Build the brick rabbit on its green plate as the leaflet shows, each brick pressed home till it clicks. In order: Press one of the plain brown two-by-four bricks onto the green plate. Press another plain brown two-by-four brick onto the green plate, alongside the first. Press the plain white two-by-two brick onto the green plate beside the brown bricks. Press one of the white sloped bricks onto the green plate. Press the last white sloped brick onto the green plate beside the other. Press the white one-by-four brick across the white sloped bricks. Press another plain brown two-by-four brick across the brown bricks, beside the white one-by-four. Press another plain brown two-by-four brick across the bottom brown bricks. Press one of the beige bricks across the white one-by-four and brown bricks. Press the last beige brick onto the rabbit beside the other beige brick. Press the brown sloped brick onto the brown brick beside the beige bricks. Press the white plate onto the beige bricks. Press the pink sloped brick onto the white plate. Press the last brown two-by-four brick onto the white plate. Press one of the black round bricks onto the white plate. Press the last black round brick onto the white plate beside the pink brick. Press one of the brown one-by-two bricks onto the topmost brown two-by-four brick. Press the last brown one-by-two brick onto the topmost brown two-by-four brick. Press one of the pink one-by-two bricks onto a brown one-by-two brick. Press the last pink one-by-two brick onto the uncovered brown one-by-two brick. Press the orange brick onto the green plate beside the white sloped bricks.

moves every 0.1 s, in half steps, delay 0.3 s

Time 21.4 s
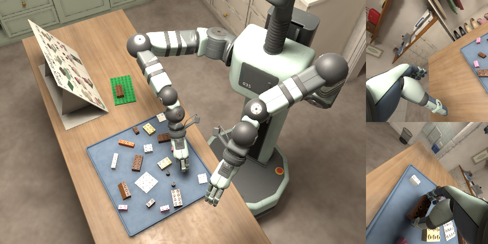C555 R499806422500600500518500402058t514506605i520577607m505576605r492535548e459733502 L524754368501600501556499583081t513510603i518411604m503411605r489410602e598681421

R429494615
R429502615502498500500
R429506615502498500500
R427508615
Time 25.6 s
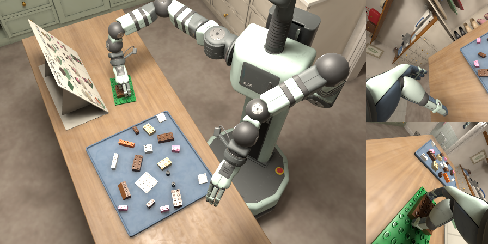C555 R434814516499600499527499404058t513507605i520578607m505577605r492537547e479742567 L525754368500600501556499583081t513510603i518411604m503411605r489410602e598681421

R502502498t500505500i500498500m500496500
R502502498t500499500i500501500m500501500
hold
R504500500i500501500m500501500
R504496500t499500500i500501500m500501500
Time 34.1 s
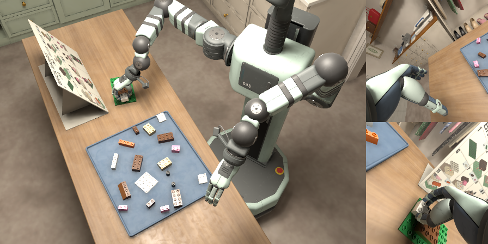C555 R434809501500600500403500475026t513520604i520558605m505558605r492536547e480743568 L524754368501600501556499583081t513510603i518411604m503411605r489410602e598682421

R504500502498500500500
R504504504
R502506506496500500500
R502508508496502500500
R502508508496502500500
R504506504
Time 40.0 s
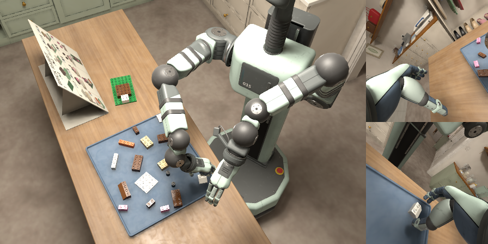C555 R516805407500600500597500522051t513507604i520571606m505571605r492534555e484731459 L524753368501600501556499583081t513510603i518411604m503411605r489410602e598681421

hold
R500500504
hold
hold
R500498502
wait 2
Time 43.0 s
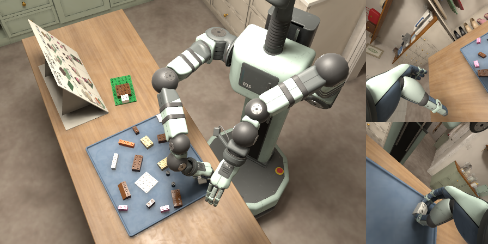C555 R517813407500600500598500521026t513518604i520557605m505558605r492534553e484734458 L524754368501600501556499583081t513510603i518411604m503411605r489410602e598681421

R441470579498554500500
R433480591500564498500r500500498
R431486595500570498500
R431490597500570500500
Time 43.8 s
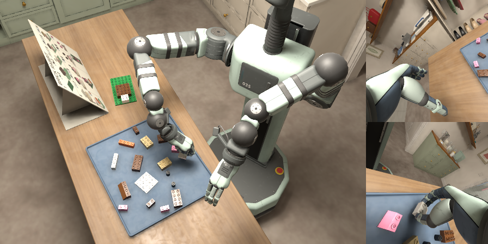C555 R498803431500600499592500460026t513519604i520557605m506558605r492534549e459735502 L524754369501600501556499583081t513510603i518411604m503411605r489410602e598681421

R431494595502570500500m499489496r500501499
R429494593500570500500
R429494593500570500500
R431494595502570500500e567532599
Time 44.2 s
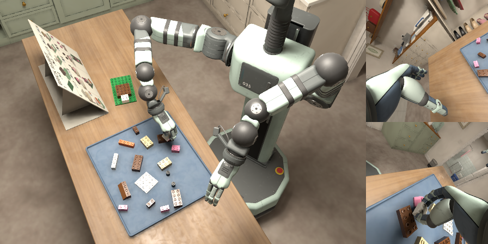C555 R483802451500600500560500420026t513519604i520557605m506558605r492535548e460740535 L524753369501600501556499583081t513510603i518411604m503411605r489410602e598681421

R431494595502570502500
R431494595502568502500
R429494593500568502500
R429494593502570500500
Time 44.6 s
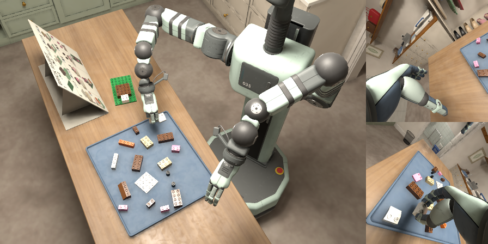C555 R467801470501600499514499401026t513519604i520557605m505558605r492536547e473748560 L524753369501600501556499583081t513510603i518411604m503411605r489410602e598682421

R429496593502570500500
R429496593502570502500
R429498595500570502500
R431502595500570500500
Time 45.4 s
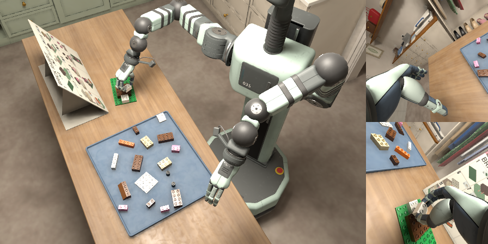C555 R436800509501600499423500436026t513519604i520557605m505558605r492536547e495754578 L524753369501600501556499583081t513510603i518411604m503411605r489410602e598682421

R484534524500524500500
R496528508500512502500
R502516500
hold
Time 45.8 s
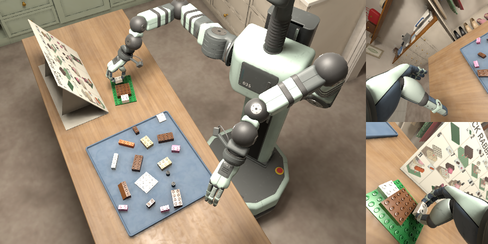C555 R425805524501600500405500469026t513519604i520557605m505558605r492536547e496754579 L524754369501600501556499583081t513510603i518411604m503411605r489410602e598682421

R502498500
hold
hold
hold
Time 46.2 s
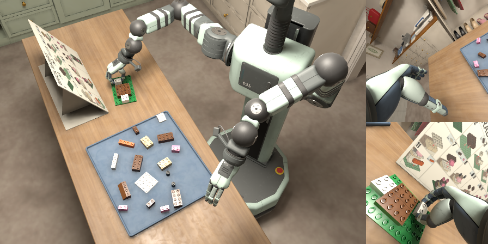C555 R424809525500600500403500474026t513519604i520557605m505558605r492536547e496755579 L524754368501600501556499583081t513510603i518411604m503411605r489410602e598682421

hold
hold
hold
hold
R504498498
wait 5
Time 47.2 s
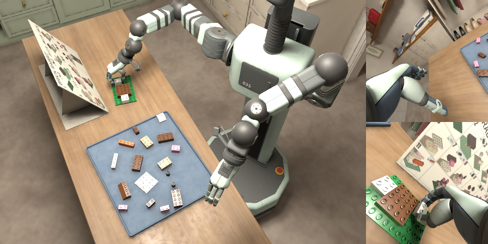C555 R424809524500600500403500474026t513519604i520557605m505558605r492536547e496755579 L524754369501600501556499583081t513510603i518411604m503411605r489410602e598682421

hold
R502500500
R502504498498504500500
R502508496496506498500
R502508496496506498500
R502506498
R502504500
R502506502
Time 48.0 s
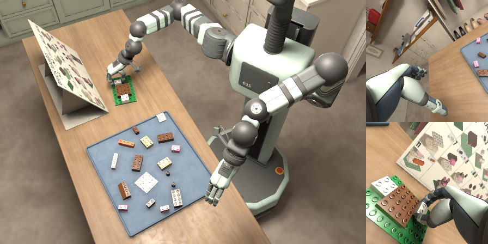C555 R424811524501600498403500477026t513519604i520557605m505558605r492536547e496755579 L524754369501600501556499583081t513510603i518411604m503411605r489410602e598682421

R502508504
R504510504
R504514506
R504518508
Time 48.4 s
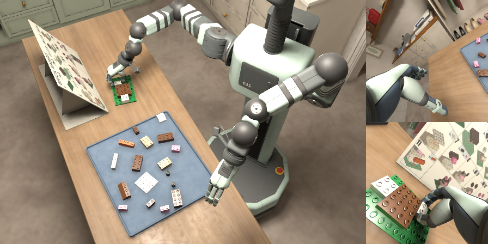C555 R424812523501600497403500478026t513519604i520557605m505558605r492536547e496756578 L524754368501600501556499583081t513510603i518411604m503411605r489410602e598682421

R504520508
hold
hold
hold
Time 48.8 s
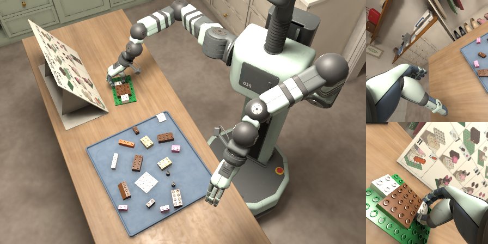C555 R424813523500600497403499478026t513519604i520557605m505558604r492536547e496756579 L524754368501600501556499583081t513510603i518411604m503411605r489410602e598682421

R504506502t502518496i499491498m500492498
R504500498t500506499i500497499m500497499
R504500496t500499500i500501500m500500499
R504500498m500501500
Ri500501500m500501500
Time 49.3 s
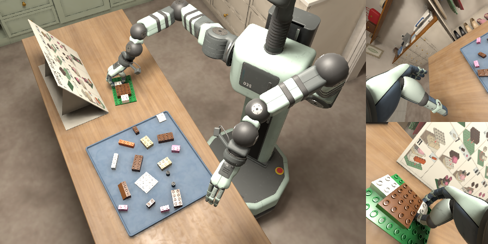C555 R424813523500600497402500478026t513518604i520557605m505558605r492536547e496756579 L524754368501600501556499583081t513510603i518411604m503411605r489410602e598682421

R506498500t501500500i500501500m500501500
R504490500t500498500i500503500m500503500
R502482500t500494500i500509500m500508500r500499502
R502472500t500493500m500508501r500498505
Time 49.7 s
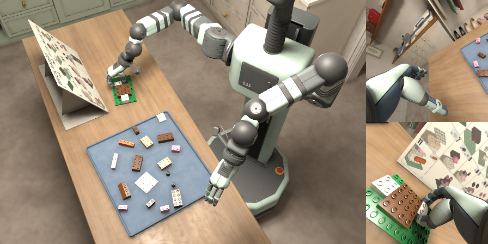C555 R424813523501600497402500478030t512516604i520559605m505559604r492536547e495756578 L524754369501600501556499583081t513510603i518411604m503411605r489410602e598682421

R502468500t500496500i500506500m500505501r500498507
R502472500
R502480500r500500504
hold
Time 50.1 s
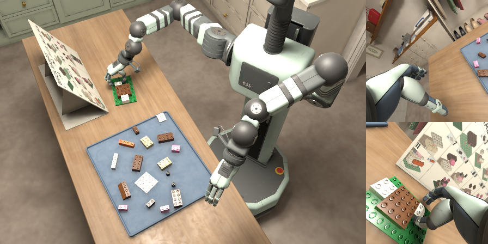C555 R424809523501600497402500478043t513511604i520567605m505567605r492534550e495755578 L524753369501600501556499583081t513510603i518411604m503411605r489410602e598682421

hold
Rr500500501
hold
hold
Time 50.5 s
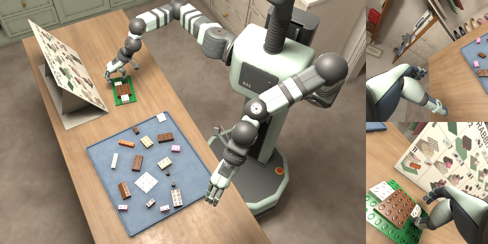C555 R424806523501600497402500478044t513511604i520568605m505567605r492534555e495754578 L524753369501600501556499583081t513510603i518411604m503411605r489410602e598682421

Rt500498501i499503501m500496498
Rt500492501i497510501m499482490
Rt500484501i495517500m499472474
Rt500482499i495517498m500475466
Rt500486498i495512497m501486471
Ri497505498
Rm501498494
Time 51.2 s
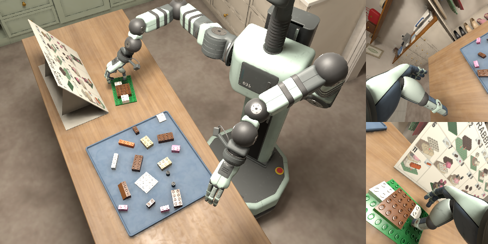C555 R424806523501600497402500478048t512503605i517577606m504550595r492534555e495754578 L524754368501600501556499583081t513510603i518411604m503411605r489410602e598682421

Rm500500495
R504496500
R502486500
R502472502
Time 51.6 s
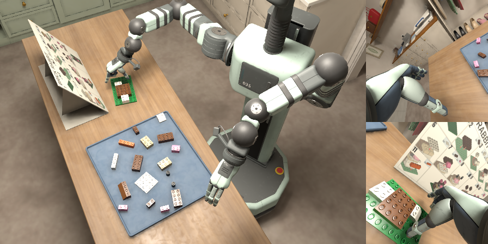C555 R424806523501600497402500478059t512490603i513587604m505536567r492534555e495754578 L524754368501600501556499583081t513510603i518411604m503411605r489410602e598682421

R502448502
R502428500e488466498
R502412500e486446498
R502408502e488436496 Le498500500
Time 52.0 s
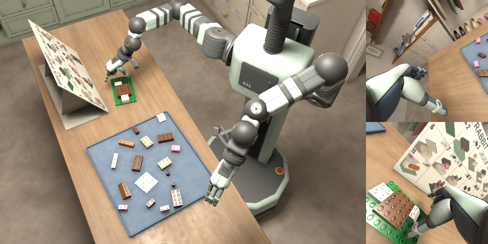C555 R424804523501600497402500478060t512489603i513588604m505537563r492534555e494754578 L524754369501600501556499583081t513510603i518411604m503411605r489410602e598682421

R502416500e492440494
R502430500500500502500e496448494
R502452500e498468496
R502468500e496478494
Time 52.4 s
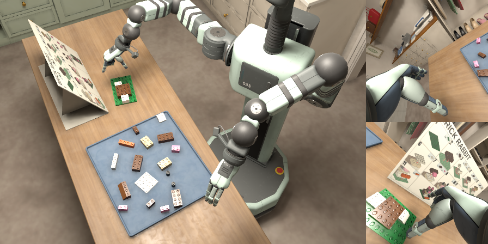C555 R424787523501600497403500478060t512489603i513588604m505537563r492534555e492744578 L524754368501600501556499583081t513510603i518411604m503411605r489410602e598682421

R502484500
hold
hold
hold
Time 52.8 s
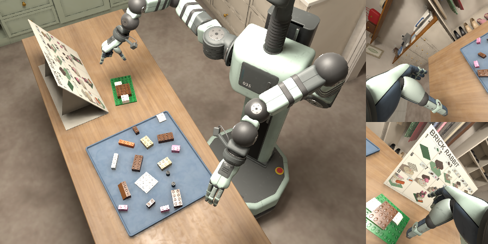C555 R424776523500600497403500478060t512489603i513588604m505537563r492534555e492736577 L524753368501600501556499583081t513510603i518411604m503411605r489410602e598682421

R502488502e498488498 L504488500e498490498
R502470502e498472498 L504472500e498474498
R504456500e496460498 L504456500e498460500
R504448500e496456496 L504448502e498456502
R504448500e496456496 L502448502e498456502
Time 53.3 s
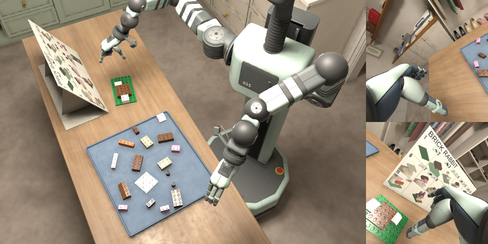C555 R424774523501600497403500478060t512489603i513588604m505537563r492534555e492735577 L524752368501600501556499583081t513510603i518411604m503411605r489410602e598681421

R502458500e498456498 L502458502e496458500
R502474500e500466500 L502476500e494468496
hold
hold
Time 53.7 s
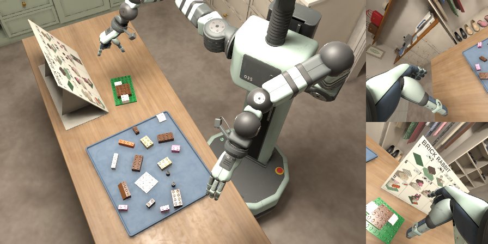C555 R424764523501600497403500478060t512489603i513588604m505537563r492534555e491726577 L524742369501600501556499583081t513510603i518411604m503411605r489410602e598672421

hold
hold
hold
B499499503
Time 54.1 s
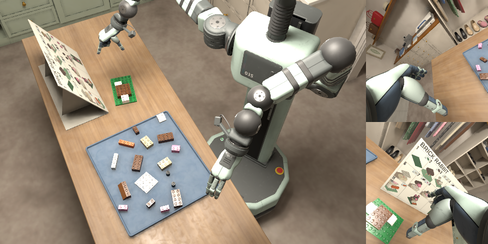C555 R424763523501600497403500478060t512489603i513588604m505537563r492534555e492722577 L524740368501600501556499583081t513510603i518411604m503411605r489410602e598668421

B496497513
B491494529
R504498502500500500500 B486491544
B482488556
B479485565
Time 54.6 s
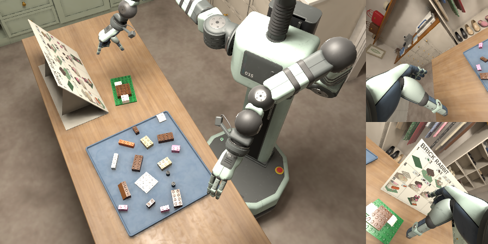C555 R424762521501600497403500476060t512489603i513588604m505537563r492534555e491722576 L525740368501600501555499583081t513510603i518411604m503411605r489410602e599668422

B477484572
B477483575
B477483575
B478483571
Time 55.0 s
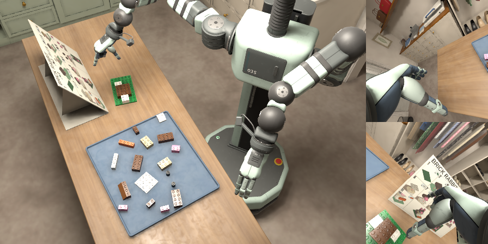C555 R422762505501600497408500462060t512489603i513588604m505537563r492534555e480722570 L546740369500600501542499591081t513510603i518411604m503411605r489410602e610668433

B480486564
B483488554
B487491542
B491494528
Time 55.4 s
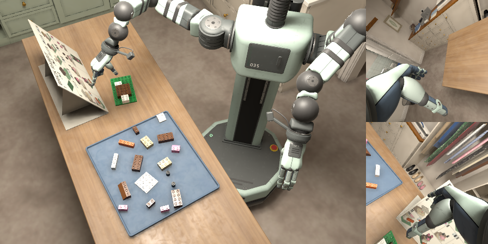C555 R424763482502600498418500443060t512489603i513588604m505537563r492534555e466722557 L574740376500600501521499598081t513510603i518411604m503411605r489410602e623668452

B496498513
hold
hold
hold
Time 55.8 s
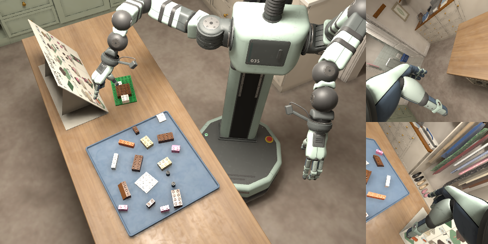C555 R427762469502600498426500433060t512489603i513588604m505537563r492534555e459722548 L589740383500600501509499600081t513510603i518411604m503411605r489410602e628668464

hold
hold
R514506506t500503501i500497501e506490508
R526516506500496500500t500506501i500493500e512482518
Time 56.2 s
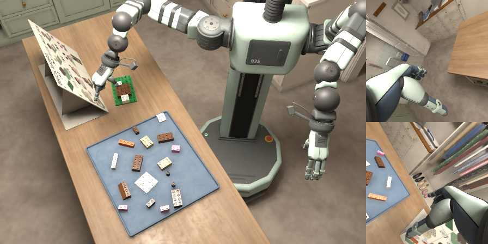C555 R427763467502600498426500432060t512489603i513588604m505537563r492534555e459722548 L590740382500600501508499600081t513510603i518411604m503411605r489410602e629668465

R536524508500480500500t500509500i500490496e522478532
R540526508500460500500t500510495i500489491e524490536
R542528512500444500500t500511490i500491488e524506538
R542530510498434498500t500511488i500491490e520516532
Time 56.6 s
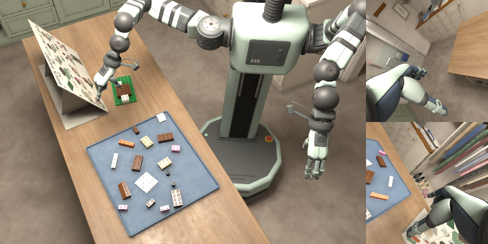C555 R429764468502600498427500432056t512492604i513584605m505537563r492534555e461720550 L590740383500600501508499600081t513510603i518411604m503411605r489410602e629668465

R540530510498428498500t501510490i500497494
R540528510498428498500t500505495i500497498
R540528510498428500500t500503497i500498499
R540530510498428500500t500501500i501496500
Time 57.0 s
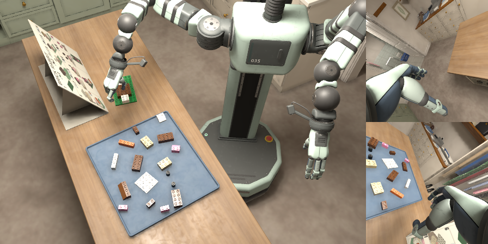C555 R438771470503600499456500410035t513506596i513570594m505537563r492534555e466720557 L590740383500600501508499600081t513510603i518411604m503411605r489410602e629668465

R540528508500428500500t500504499i501494499m500500498r500500498
R540528510500428500500t500501500i500499500m500500499r499500500
R540530510500428500500i499501500r500500501
R540530510498430500500m500500501r500500501
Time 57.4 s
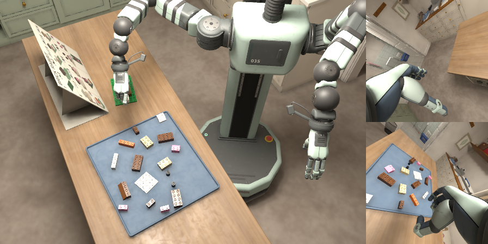C555 R446777472503600499507499400027t513511591i513566591m505537563r492534555e466722559 L590740383500600501508499600081t513510603i518411604m503411605r489410602e629668465

R540530510498430500500i500502500
R540528510498428502500i500501500
R540528510500428502500
R540530510500428502500
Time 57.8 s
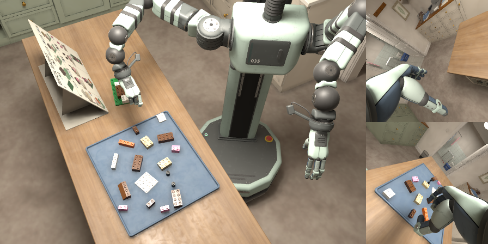C555 R454783473503600500555498417025t513513591i513565591m505537562r492534556e462720552 L590740383500600501508499600081t513510603i518411604m503411605r489410602e629668465

R538530510500428500500
R536528508498432500500e477500430
R526520506498450502500e485492450
R516512506500470502500e494478464
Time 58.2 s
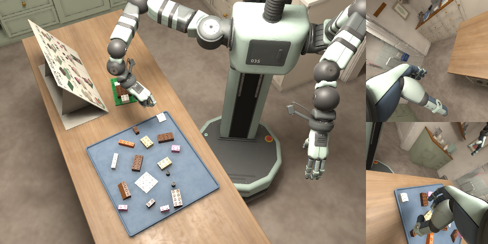C555 R462790475502600501589498455026t513513591i513566591m505537562r492534556e457718541 L590740383500600501508499600081t513510603i518411604m503411605r489410602e629668465

R510506506500480502500e502456464
R512504504500482500500e506444460
R512506502500482500500e508446456
R512508502500482500500e508454454
